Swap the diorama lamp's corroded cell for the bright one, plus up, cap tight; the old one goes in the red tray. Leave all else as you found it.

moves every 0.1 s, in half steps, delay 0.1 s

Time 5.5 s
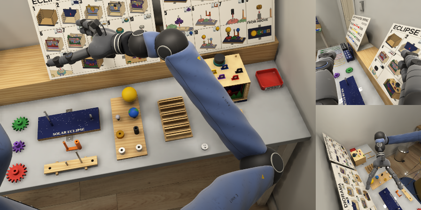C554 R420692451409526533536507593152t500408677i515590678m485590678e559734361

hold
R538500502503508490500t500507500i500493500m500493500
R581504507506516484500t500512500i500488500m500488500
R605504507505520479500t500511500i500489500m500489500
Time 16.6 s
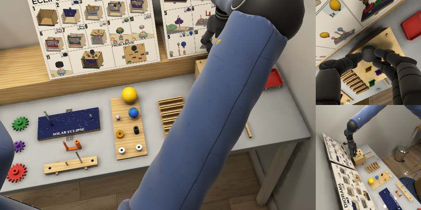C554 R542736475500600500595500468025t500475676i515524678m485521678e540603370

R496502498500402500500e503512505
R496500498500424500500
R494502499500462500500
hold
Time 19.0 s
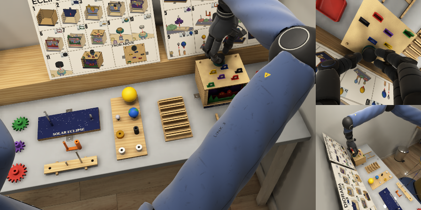C554 R543735476499600501413500451029t500474676i515525678m485525678e562632369

R498498497498598501500e506528505
R498498497498600501500
R498498497499600498500
R496498498499598498500
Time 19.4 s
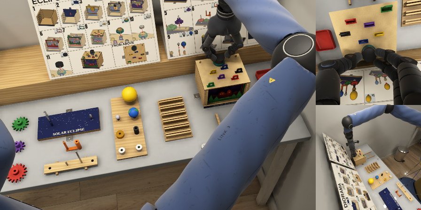C554 R543736475499600500403499523029t500474676i515525678m485525678e564637369

R496496498500596500500e502516503
R498498497500596500500e498504504
R496496498500596500500e496506508
R494498499498594501500e494508509
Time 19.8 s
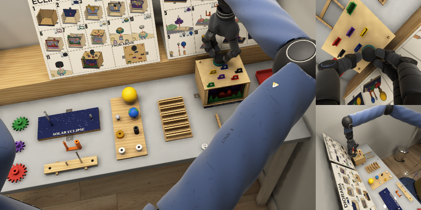C554 R543735475500600500449499586029t500474676i515525678m485525678e565639369

R496498498498594501500e494506509
R496496498500594500500e498504504
R496496498499596498500e496506505
R496496498499596498500e496508505
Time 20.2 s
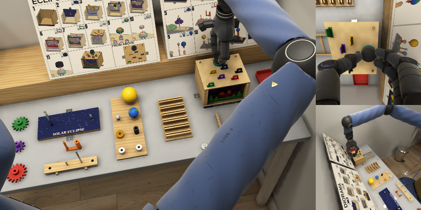C554 R543735475499600500517500599029t500474676i515525678m485525678e564639369

R494498499500594500500e497508507
R496498501500594500500e498506504
R497496500500570500500
R497498500500532500500
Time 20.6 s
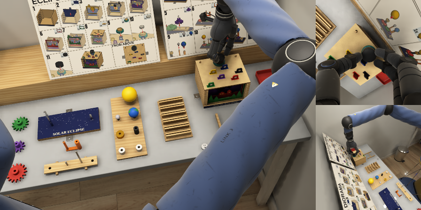C554 R542736475499600500573501569029t500474676i515525678m485525678e564639369

R497498500500508500500
hold
R496496498
R496496498502496499500e493492505
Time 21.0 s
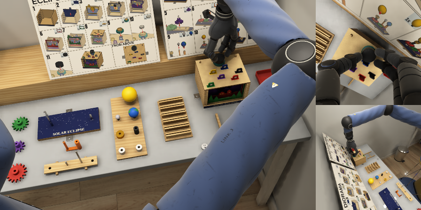C554 R542736475499600500575501566029t500474676i515525678m485525678e564640369

R497496500500494497500t500503499i500498499m500498499e489486505
R497498500499492498500t500503500i500497500m500497500e487488506
R499502498499488498500t500501500i500499500m500499500e489490505
R499502498500480500500t500504499i500497499m500497499
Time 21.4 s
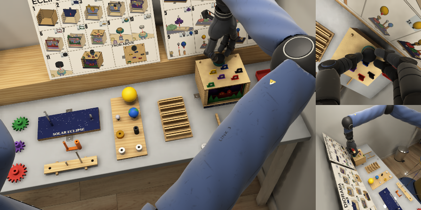C554 R542736475500600500571500571024t500476676i515523677m485523677e563636370

R498502497500470500500t500503500i500498500m500498500
R499504498500448500500t500503499i500498500
R499502498500422500500
R500502497500406500500
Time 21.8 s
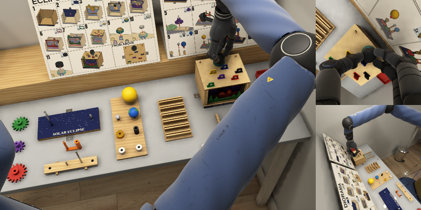C554 R542736475500600500547500588023t500476676i515522677m485522677e562634369

R500502497500400500500
R500502497500396500500e488480504
R500502500500396500500
R500502500500396500500
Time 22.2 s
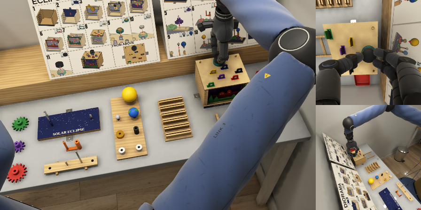C554 R543736475500600500475500597022t500477675i515522677m485522677e560628369

R500502500500396500500e482476505
R500502500500396500500
R500502500500396500500
R500502500500396500500e476474507
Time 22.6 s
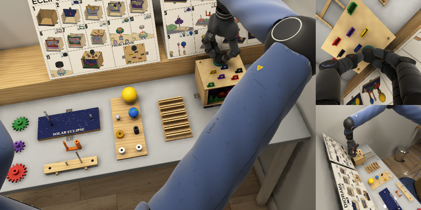C554 R543736475500600500410500545022t500477675i515522677m485522677e557622369

R498502501500394500500
R498502501502392499500
R498502501502392499500t500502500m500498500e471472508
R497502500500392500500
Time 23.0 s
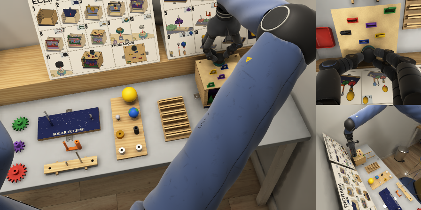C554 R543736476500600500405500468022t500478675i515523678m485522677e551614369

R496502501500390500500i500497499
R496504501500390500500t500502500e462470509
R496502501502390499500
R496502501502392499500
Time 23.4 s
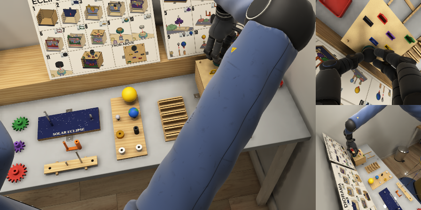C554 R543736476500600500449500414022t500478675i515523677m485522678e543606370

R496502498500396500500e474486508
R496504498500398500500e487498509
R496504498500400500500e497506507
R496502498500402500500e502510506
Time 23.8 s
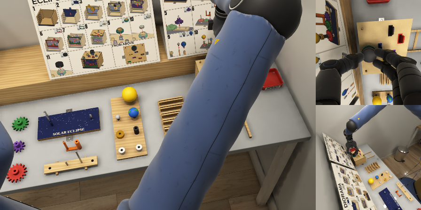C554 R542736476500600500531500405022t500478676i515523677m485522678e539603371

R496502498500402500500e503512505
R496504498500400500500e501510504
R496502498500400500500e501510504
R498502497500400500500e502510506
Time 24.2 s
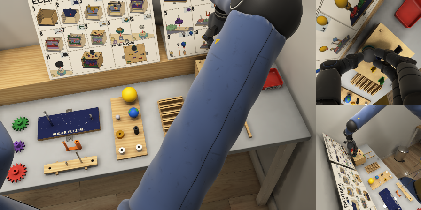C554 R542736476500600500587500450022t500478676i515522677m485522678e539603371

R498504497500402500500e503510505
R498502497500402500500e502510506
R498502497500408500500e502510506
R498504497500440500500
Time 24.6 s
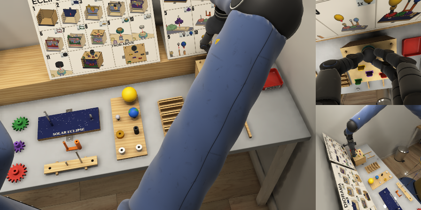C554 R542736475500600500598500518022t500478676i515522677m485522678e540603370

hold
hold
hold
R497498500i500498500e507516507
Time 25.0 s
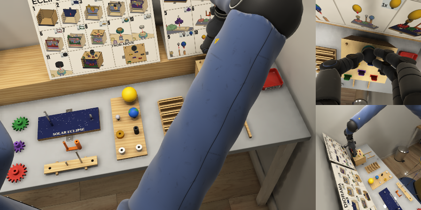C554 R542736475500600500596500528022t500478676i515522677m485522678e539602370

R497492500498506501500t500499500i500500501m500501500e513520505
R497492500500542500500t500497501i500503501m500503500
R496494501500582500500t500496501
R497498500499602498500i500503500m500503500
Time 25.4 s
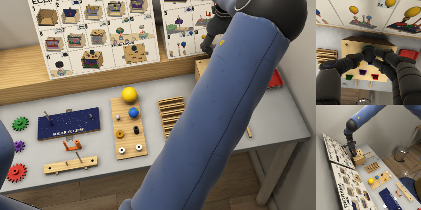C554 R542735476500600500600500507025t500476676i515523678m485523678e544606369

R498498501499606498500t500498500
R497498502499604498500
R498498501500604500500
R497498500500604500500
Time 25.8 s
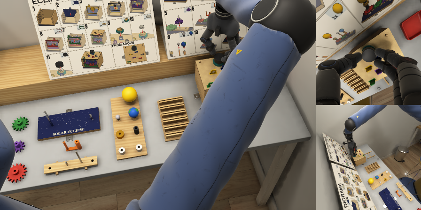C554 R542735476500600500576500435029t500473676i515525678m485525678e551614369

R499498498499604498500
R497498500499604498500
R498498501499606498500e513538508
R499498498499606498500
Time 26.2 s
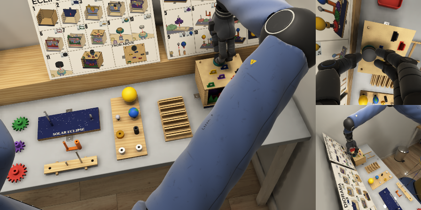C554 R543735476500600500508500400029t500473676i515525678m485525678e556622369

R499498498499604498500
R499498498500602500500
R500498500500600500500
R499498498499600498500e506530505
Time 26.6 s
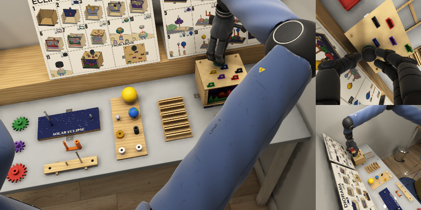C554 R543735476499600500430500429029t500473676i515525678m485525678e560630369

R498498497499600498500
R496496498499598498500
R498498497499598498500
R498498497500600500500e506528505
